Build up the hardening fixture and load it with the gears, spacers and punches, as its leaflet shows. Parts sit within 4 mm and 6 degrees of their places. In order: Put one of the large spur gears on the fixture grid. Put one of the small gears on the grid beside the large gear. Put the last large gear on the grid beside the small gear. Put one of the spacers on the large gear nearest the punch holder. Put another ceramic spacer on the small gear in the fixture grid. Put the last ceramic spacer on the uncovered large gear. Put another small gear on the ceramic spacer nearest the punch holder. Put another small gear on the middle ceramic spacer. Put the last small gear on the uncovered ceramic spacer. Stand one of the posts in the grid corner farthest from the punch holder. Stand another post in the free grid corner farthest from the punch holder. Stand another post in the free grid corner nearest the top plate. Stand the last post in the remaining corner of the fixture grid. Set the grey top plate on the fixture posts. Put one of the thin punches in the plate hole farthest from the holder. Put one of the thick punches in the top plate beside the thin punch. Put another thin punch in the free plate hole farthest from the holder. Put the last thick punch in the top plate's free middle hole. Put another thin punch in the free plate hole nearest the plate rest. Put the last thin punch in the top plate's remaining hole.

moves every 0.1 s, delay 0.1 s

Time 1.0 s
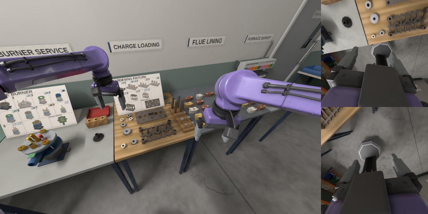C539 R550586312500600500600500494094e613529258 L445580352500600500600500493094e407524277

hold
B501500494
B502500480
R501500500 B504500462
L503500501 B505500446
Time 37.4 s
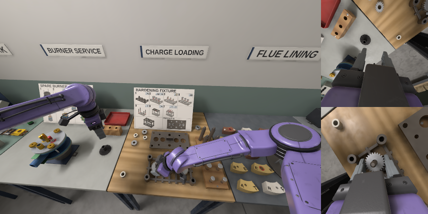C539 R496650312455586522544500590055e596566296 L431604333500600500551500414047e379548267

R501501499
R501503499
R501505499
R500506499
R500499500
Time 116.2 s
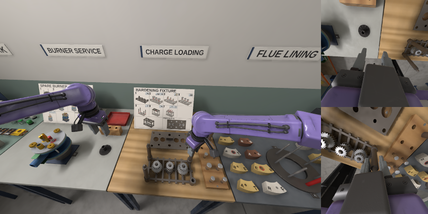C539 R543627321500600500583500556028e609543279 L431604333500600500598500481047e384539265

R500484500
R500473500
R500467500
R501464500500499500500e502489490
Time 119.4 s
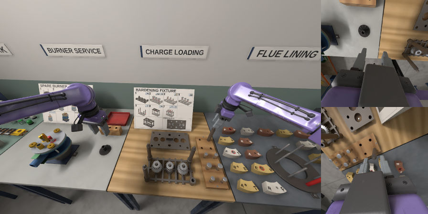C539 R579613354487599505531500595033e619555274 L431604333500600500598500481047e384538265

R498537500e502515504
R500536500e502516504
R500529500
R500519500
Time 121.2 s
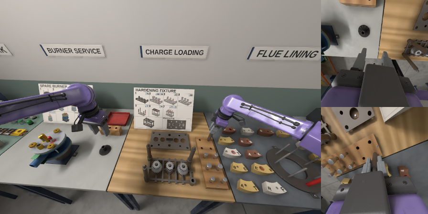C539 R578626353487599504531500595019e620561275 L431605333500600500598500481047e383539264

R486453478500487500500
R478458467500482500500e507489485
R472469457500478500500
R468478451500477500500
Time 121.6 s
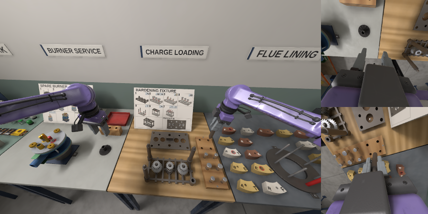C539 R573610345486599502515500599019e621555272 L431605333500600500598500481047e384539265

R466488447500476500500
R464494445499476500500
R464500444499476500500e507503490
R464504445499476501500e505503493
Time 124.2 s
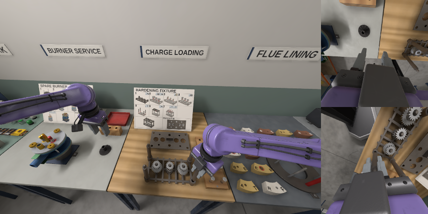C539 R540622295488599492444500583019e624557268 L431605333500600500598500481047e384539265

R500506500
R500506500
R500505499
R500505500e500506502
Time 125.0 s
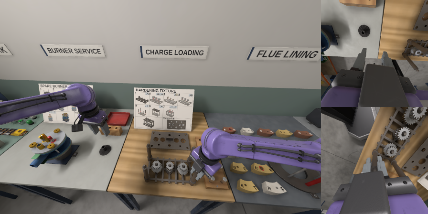C539 R540627295488599492444500583019e624560269 L431605333500600500598500481047e384539265

hold
hold
hold
R500500500500500500510
R500500500500500500509
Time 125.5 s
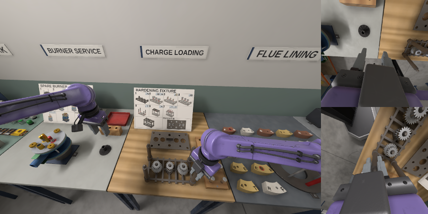C539 R540628296488599492444500583019e624560270 L431605333500600500598500481047e384539265

hold
hold
R500498499
R500489499
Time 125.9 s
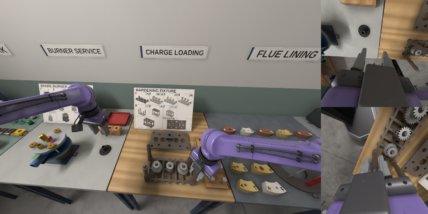C539 R540628296488599492444500583028e624560270 L431605333500600500598500481047e384539265

R500478500
R500468500
R500465500
R499468501
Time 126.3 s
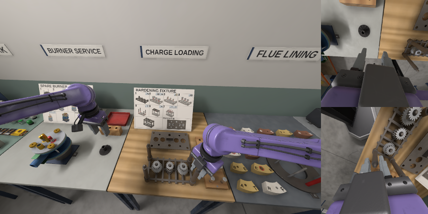C539 R540620296488599492444500583028e624557268 L431605333500600500598500481047e384539265

R498474505
R493484517500503499500e490492511
R489494531501507498500
R483506546501512497500
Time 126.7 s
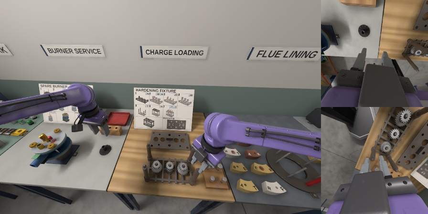C539 R539611299488599492446500584028e622552268 L431604333500600500598500481047e384539265

R480514555502516497500
R478519560502519496500
R479522560503520496500e462501536
R479524559503520496500e460506535
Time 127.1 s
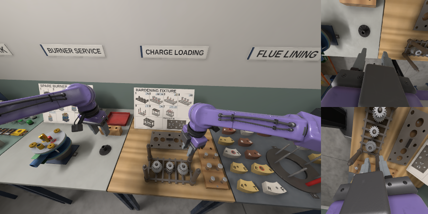C539 R532615318492600495463501593028e612550280 L431605333500600500598500481047e384539265

R480527558502520496500e458509533
R480529558502520496500e455511531
R480531557502520496500e453515529
R482532553502519496500
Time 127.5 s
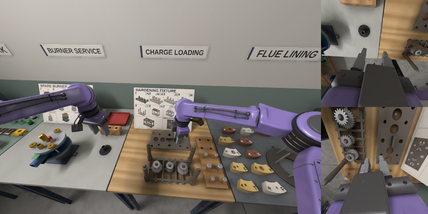C539 R525623336496600498484501599028e596552292 L431604333500600500598500481047e384539265

R484532546501516496500
R489528533501511498500
R493521520501506499500
R497513510
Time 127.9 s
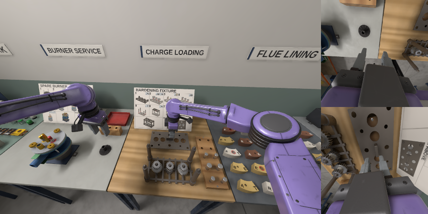C539 R519635354500600499505501600028e581558300 L432605333500600500598500481047e384539265

R500507504
hold
R500501500501500500500
hold
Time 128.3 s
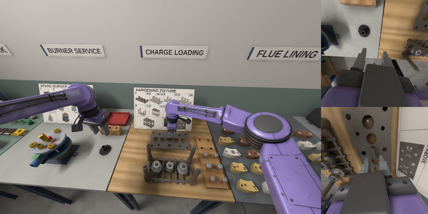C539 R518638356500600499506501600028e578561301 L431604333500600500598500481047e384539265

R500500500
hold
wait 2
R497510500
R495520499500501500500
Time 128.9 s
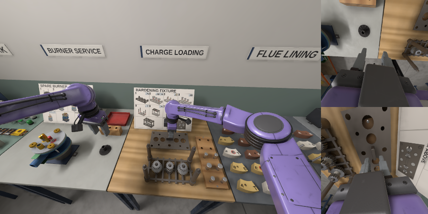C539 R518638356500600500506500600028e578560301 L431604333500600500598500481047e384539265

R495527499e495517504
R497526500
R499520500
R500512500
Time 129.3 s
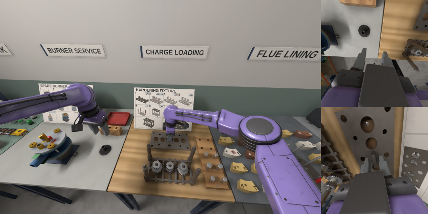C539 R517647355501600500507500600028e577565302 L431604333500600500598500481047e384539265

hold
hold
hold
R501500500500500500472
hold
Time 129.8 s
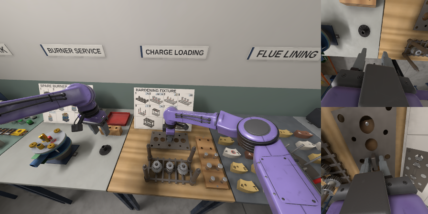C539 R517649355500600500507500600028e576567303 L431604333500600500598500481047e384539265

hold
hold
R500500500
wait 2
R500490500
R500479500
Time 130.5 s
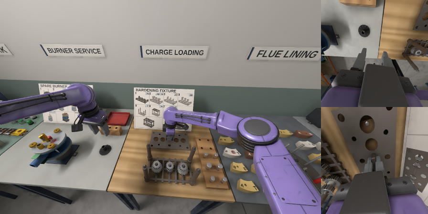C539 R517649355500600500507500600011e576567303 L431604333500600500598500481047e384539265

R500467500
R499459499
R500454498e506481495
R500452499e505481495
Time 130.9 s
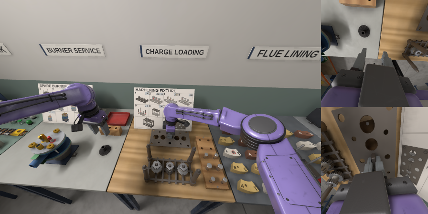C539 R517641355501600499507500600011e577562301 L431604333500600500598500481047e384538264

R500447496
R499442490
R498440479
R498441469
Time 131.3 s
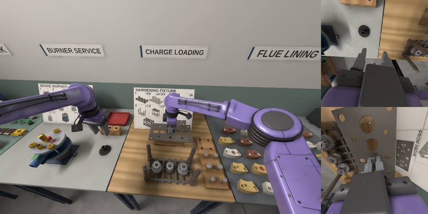C539 R517625354501600499507500600011e579554299 L431605333500600500598500481047e384538264

R498447459e518469481
R498454452
R498463446
R497470443
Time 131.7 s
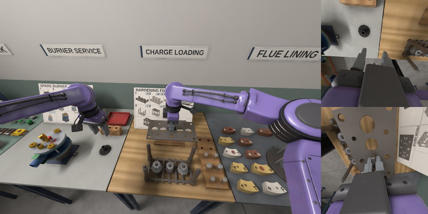C539 R516607341501600500507500600011e584542293 L431605333500600500598500481047e384539264

R497480440e518480479
R497490441499500500500e516486482
R498504450e513493488
R499513462
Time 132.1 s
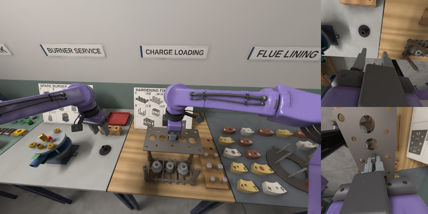C539 R516600321501600500507500600011e591534285 L431604333500600500598500481047e384539265

R499516477
R499513488
R499507495
R500503497
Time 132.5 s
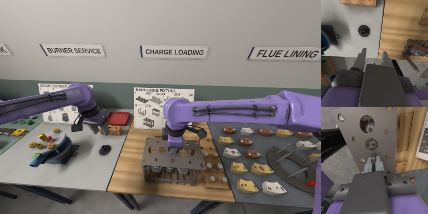C539 R515606311501600499507501600011e593534284 L431604333500600500598500481047e384538264

hold
hold
hold
hold
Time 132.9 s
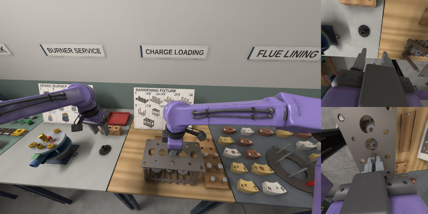C539 R515607310501600499507501600011e593535284 L431604333500600500598500481047e384538264

R497502500
R495509499
R496514499
R498515499
R500511499
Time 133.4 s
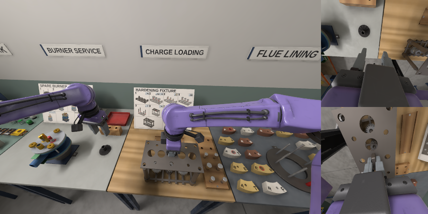C539 R514610310501600499507501600011e591536286 L431604333500600500598500481047e384538264

R500506499
R500501499
hold
hold
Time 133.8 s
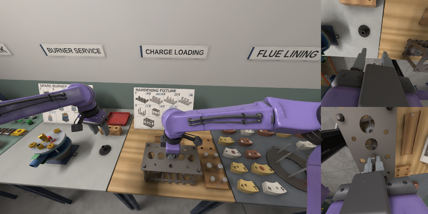C539 R514615310501600499507501600011e591537287 L431604333500600500598500481047e384538264

R500500499500500500510
R500500499500500500508
hold
hold
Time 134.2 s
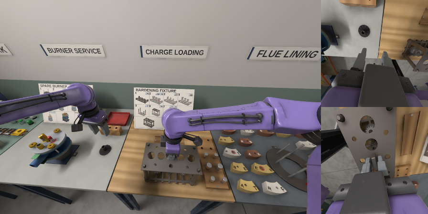C539 R514615310500600500507500600019e591537287 L431604333500600500598500481047e384539265

R501499500
R500490500e502499498
R501479500e504495495
R506474501
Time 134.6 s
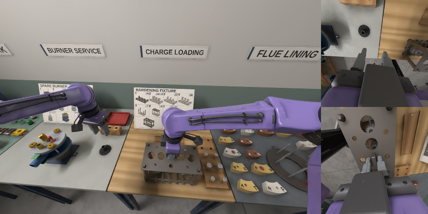C539 R514613310501600500507500600019e591537287 L431604333500600500598500481047e384538265

R515475504500502500500
R532481508500506500500
R548486513500511500500
R561494516500514500500e543509474
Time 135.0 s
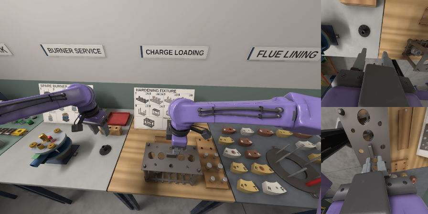C539 R521605312500600500511500599019e596535283 L432605333500600500598500481047e384539265

R565501518500516500511e544516474
R566511518500516500500e541521475
R564519518500517500500e536522477
R560528516500517499500e531524480
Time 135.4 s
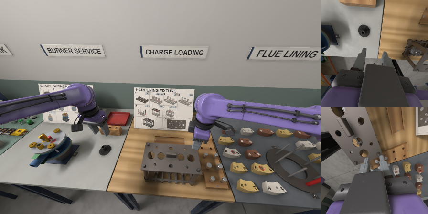C539 R543606319499600500530500595030e611539273 L431604333500600500598500481047e383539265

R554537514500517499500e526525484
R544547511500516499500e520526490
R533552509500514499500e514526497
R520545506500510499500e508519501
